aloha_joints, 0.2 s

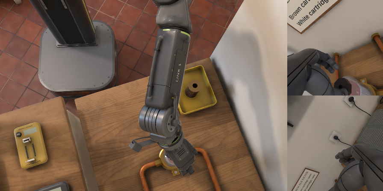R joints 86 39 -63 131 -143 70 -12, 495 12 444, 39 92 -3, 86 -38 -35, 81, tips 13 -10 103, 18 89 104, 3 90 105, -11 90 102, -24 88 86. L joints 108 53 -123 71 72 -57 65, 641 454 183, 0 0 -100, -79 -62 0, 41, tips 13 -15 104, 20 -68 105, 6 -68 105, -9 -34 55, -18 -33 50. Torso joints 712. Base. Camera 656 367 960, -25 1 -97, 4 100 0
[1.885, 0.926, -2.141, 1.242, 1.256, -0.986, 1.142, 0.51, 0.013, -0.015, 0.104, 0.020, -0.068, 0.105, 0.006, -0.068, 0.105, -0.009, -0.034, 0.055, -0.018, -0.033, 0.050, 1.496, 0.686, -1.102, 2.293, -2.491, 1.220, -0.206, 1.00, 0.013, -0.010, 0.103, 0.018, 0.089, 0.104, 0.003, 0.090, 0.105, -0.011, 0.090, 0.102, -0.024, 0.088, 0.086, 0.712, 0.000, 0.000, 0.000]

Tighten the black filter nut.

[1.886, 0.933, -2.131, 1.278, 1.203, -1.079, 1.292, 0.54, 0.012, -0.011, 0.104, 0.020, -0.067, 0.105, 0.006, -0.068, 0.105, -0.008, -0.034, 0.056, -0.018, -0.033, 0.051, 1.497, 0.686, -1.102, 2.293, -2.490, 1.220, -0.206, 1.00, 0.013, -0.010, 0.103, 0.018, 0.089, 0.104, 0.003, 0.090, 0.105, -0.011, 0.090, 0.102, -0.024, 0.088, 0.086, 0.712, 0.000, 0.000, 0.000]
